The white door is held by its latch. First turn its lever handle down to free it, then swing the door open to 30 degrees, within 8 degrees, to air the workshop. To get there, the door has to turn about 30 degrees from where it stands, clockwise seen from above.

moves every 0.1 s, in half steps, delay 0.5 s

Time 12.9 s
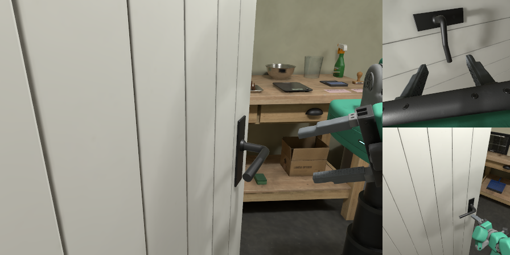C520 R546552355418539542538592490071e614469343

done
